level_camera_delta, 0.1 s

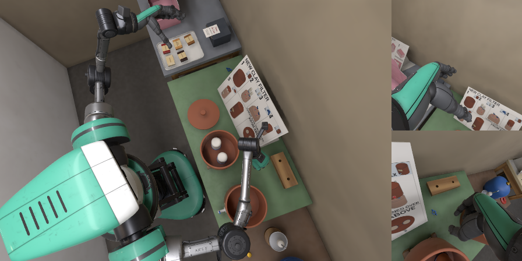R 184 980 111, -17 97 15, 79 22 -57, 14, tips 15 27 124, 15 67 126, 6 44 75, -10 40 66, -21 39 59. L -125 623 510, 74 63 -24, -38 10 -92, 96, tips 15 12 123, 21 -106 124, 4 -106 125, -13 -107 122, -28 -104 102. Base. Camera 1191, -8 97 23, 100 9 0

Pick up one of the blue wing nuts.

R512532499500512502501t500499500i500501500m500500500r500500500l500500500 L500500500 B500500500
